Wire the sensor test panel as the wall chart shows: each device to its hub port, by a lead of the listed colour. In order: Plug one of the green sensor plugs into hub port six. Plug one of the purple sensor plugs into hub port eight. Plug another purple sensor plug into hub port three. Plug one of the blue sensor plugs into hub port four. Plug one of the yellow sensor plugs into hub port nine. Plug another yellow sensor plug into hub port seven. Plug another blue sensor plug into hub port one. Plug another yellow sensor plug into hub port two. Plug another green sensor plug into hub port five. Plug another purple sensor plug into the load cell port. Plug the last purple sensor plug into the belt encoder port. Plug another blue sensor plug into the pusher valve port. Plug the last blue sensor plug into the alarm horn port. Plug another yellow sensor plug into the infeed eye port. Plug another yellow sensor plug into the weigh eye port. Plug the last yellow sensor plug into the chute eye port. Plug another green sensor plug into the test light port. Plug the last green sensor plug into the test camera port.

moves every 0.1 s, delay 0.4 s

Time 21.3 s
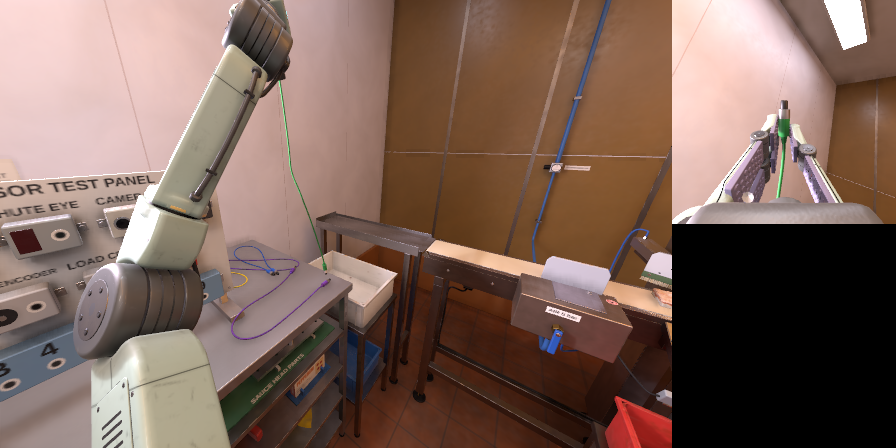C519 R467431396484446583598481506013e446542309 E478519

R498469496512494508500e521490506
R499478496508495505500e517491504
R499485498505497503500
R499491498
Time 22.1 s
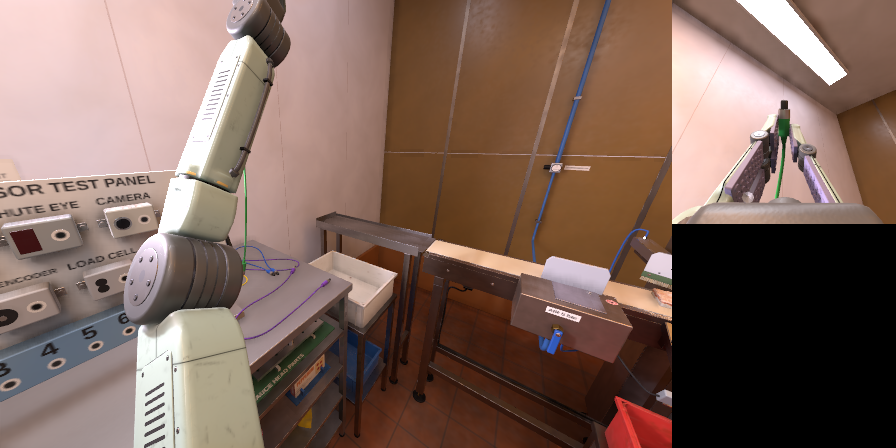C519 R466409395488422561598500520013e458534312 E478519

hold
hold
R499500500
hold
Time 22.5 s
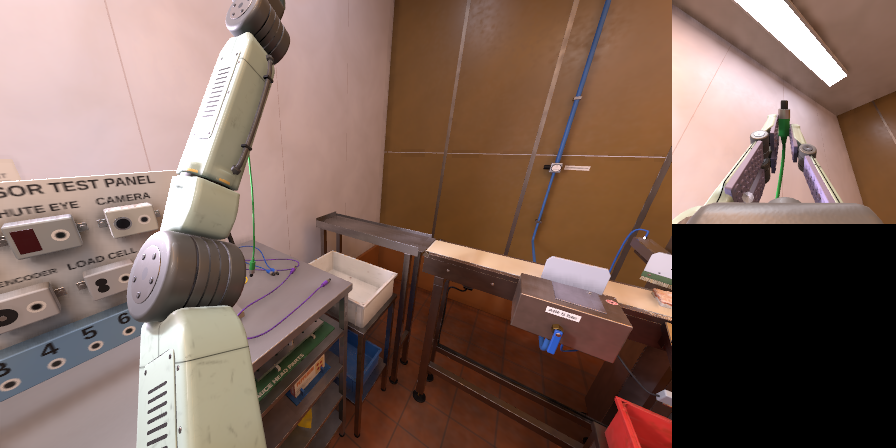C519 R466408395488421560598500520013e459533312 E478519

hold
hold
hold
hold
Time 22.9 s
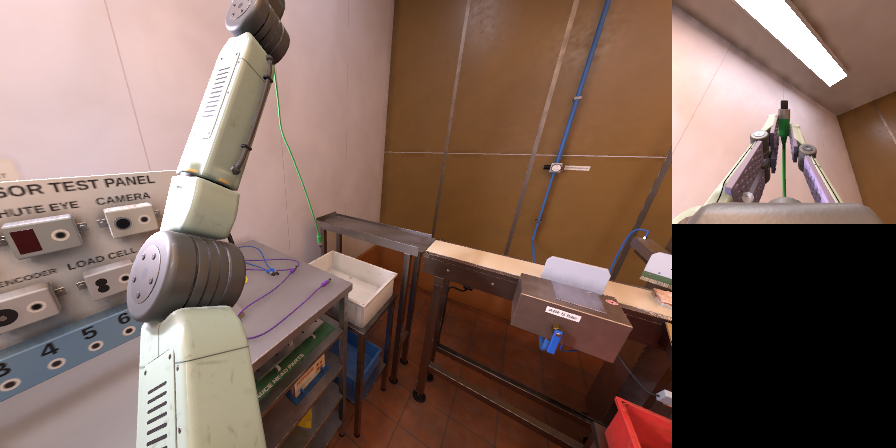C519 R466408395488421560598500520013e459533312 E478519

hold
hold
hold
hold
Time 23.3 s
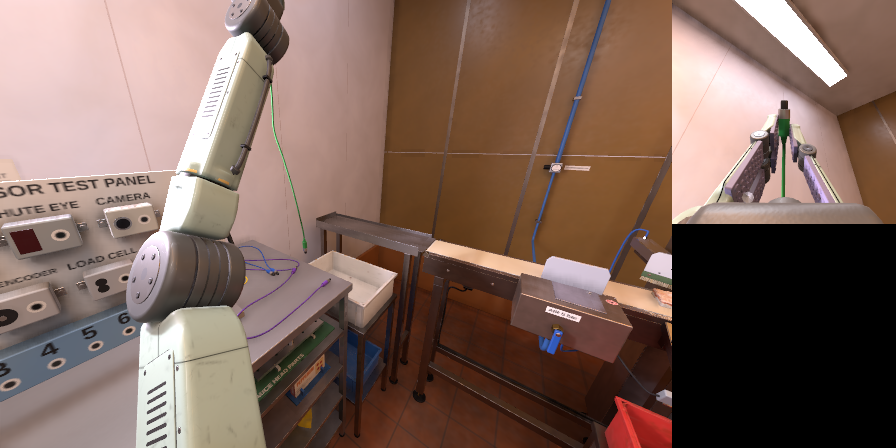C519 R466408395488421560598500520013e459533312 E478519

hold
hold
hold
hold
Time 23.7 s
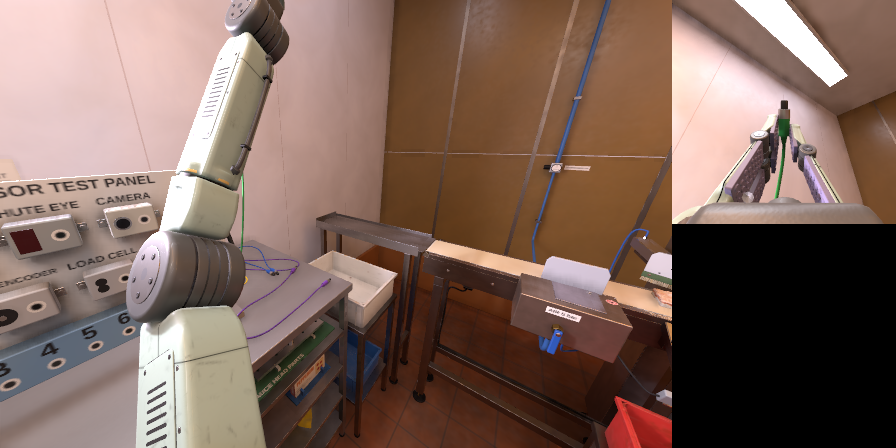C519 R466408395488421560598500520013e459533312 E478519

hold
hold
hold
hold
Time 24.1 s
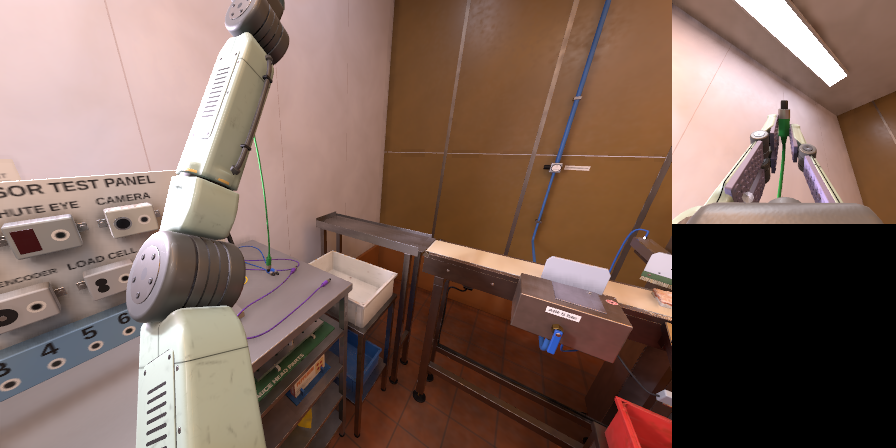C519 R466408395488421560598500520013e459533312 E478519

hold
hold
hold
hold
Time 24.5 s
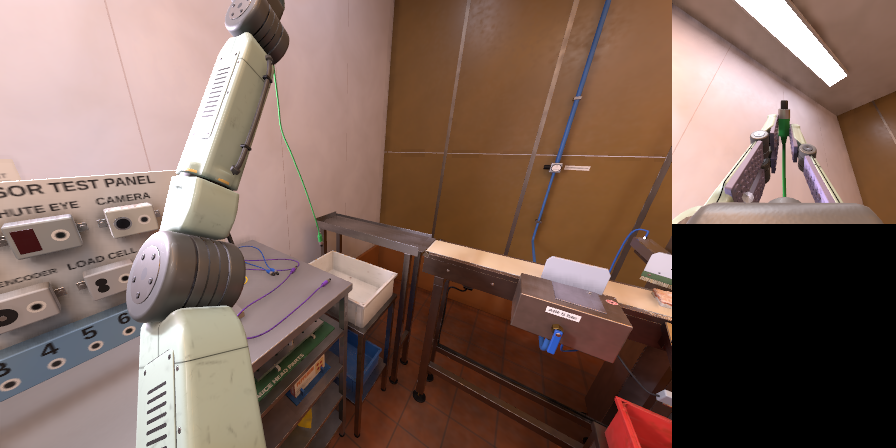C519 R466408395488421560598500520013e459533312 E478519

hold
hold
hold
hold
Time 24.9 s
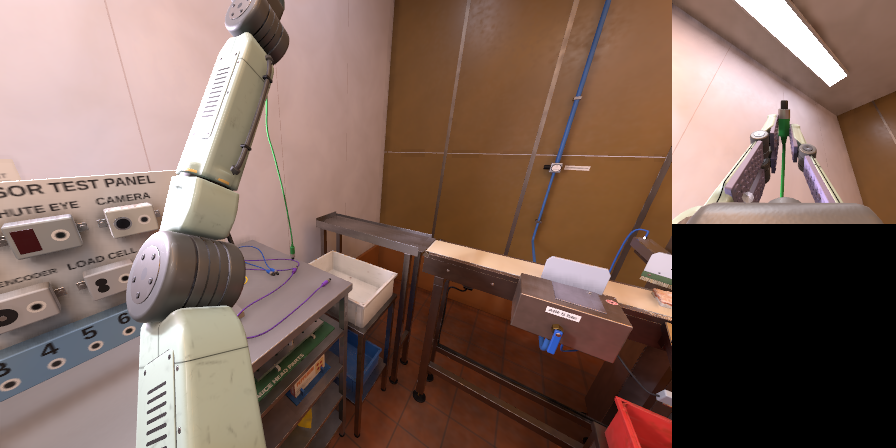C519 R466408395488421560598500520013e459533312 E478519

hold
hold
hold
hold
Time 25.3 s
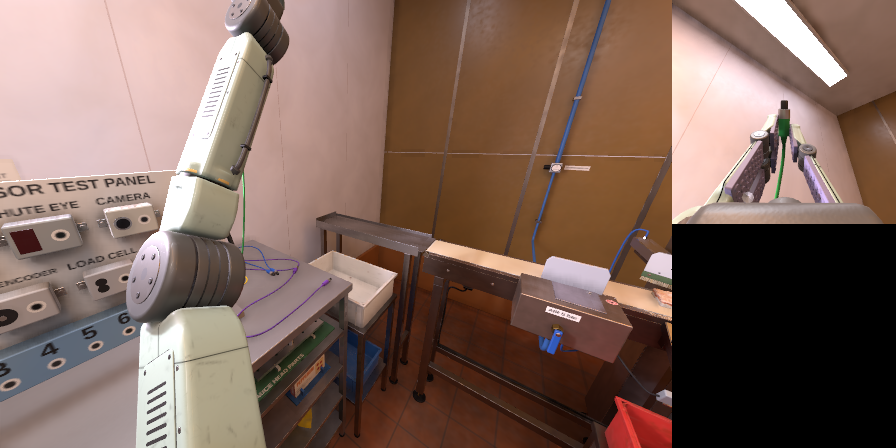C519 R466408395488421560598500520013e459533312 E478519

hold
hold
hold
hold
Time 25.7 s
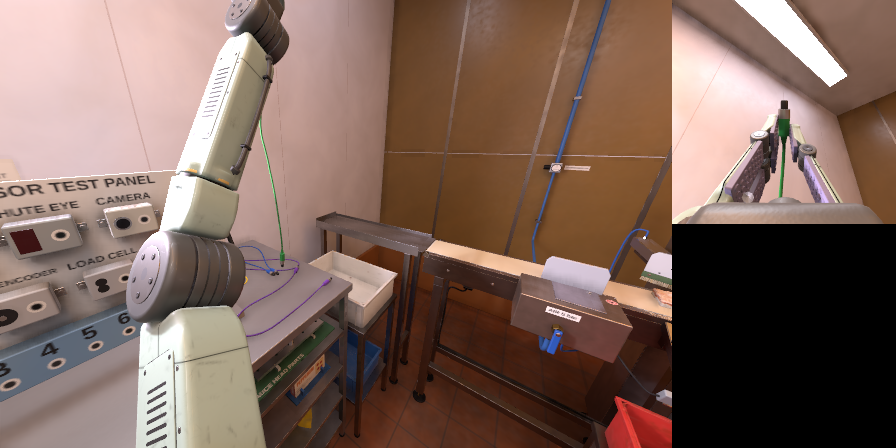C519 R466408395488421560598500520013e459533312 E478519

hold
hold
hold
hold
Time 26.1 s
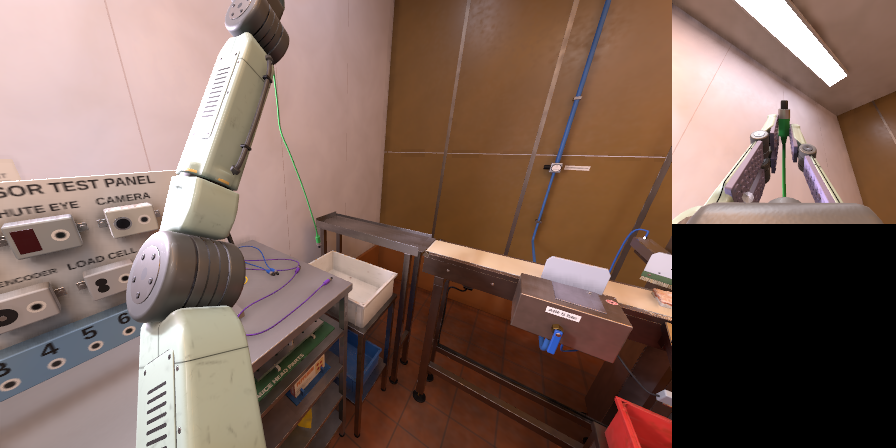C519 R466408395488421560598500520013e459533312 E478519

hold
hold
hold
hold
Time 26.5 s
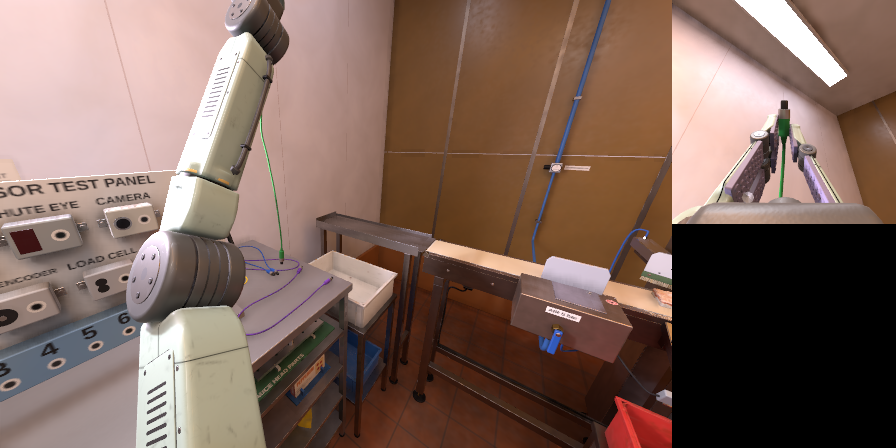C519 R466408395488421560598500520013e459533312 E478519

hold
hold
hold
hold
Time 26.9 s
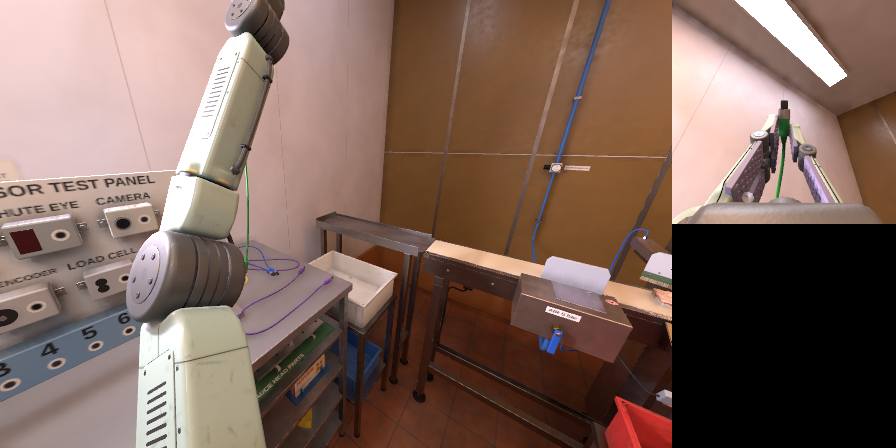C519 R466408395488421560598500520013e459533312 E478519

hold
hold
hold
hold
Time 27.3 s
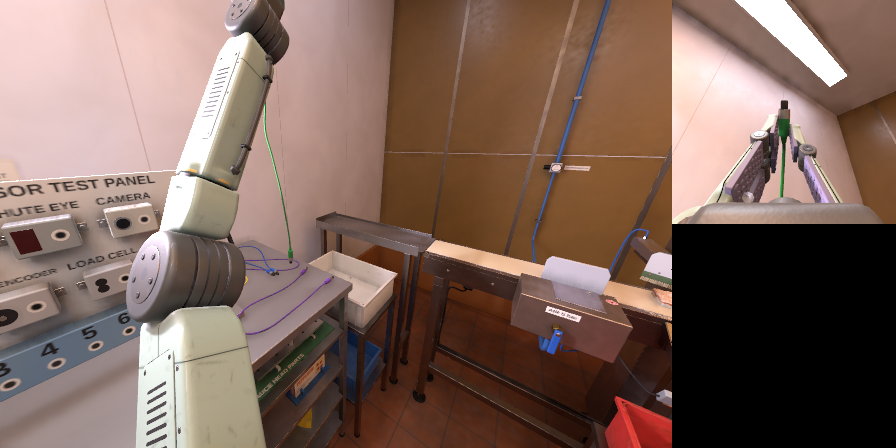C519 R466408395488421560598500520013e459533312 E478519

hold
hold
hold
hold
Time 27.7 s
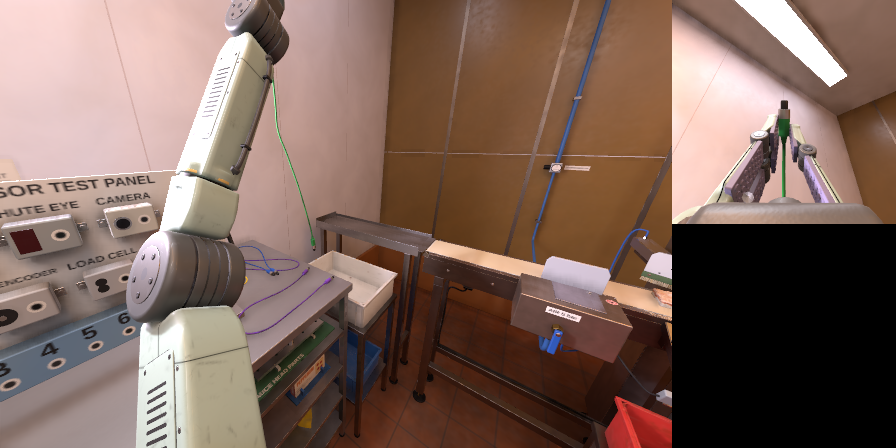C519 R466408395488421560598500520013e459533312 E478519

hold
hold
hold
hold
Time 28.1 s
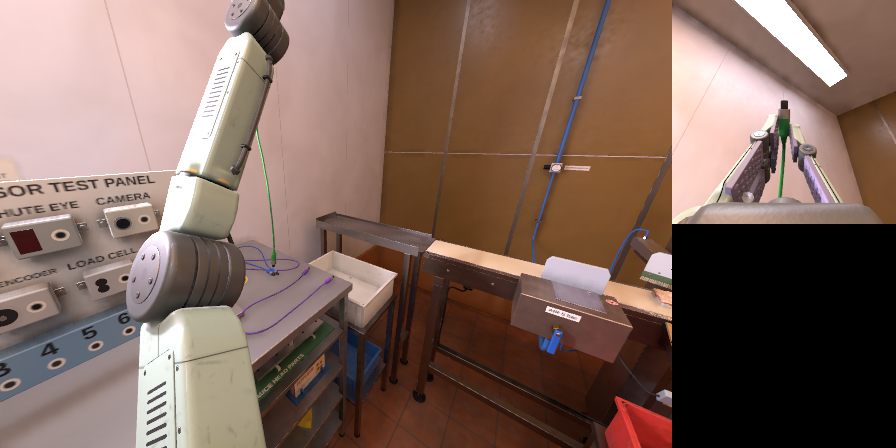C519 R466408395488421560598500520013e459533312 E478519

hold
hold
hold
hold
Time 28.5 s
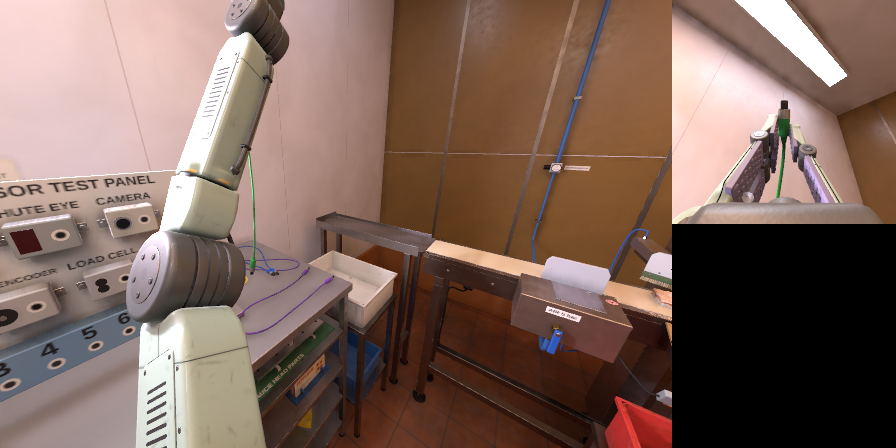C519 R466408395488421560598500520013e459533312 E478519

hold
hold
hold
hold
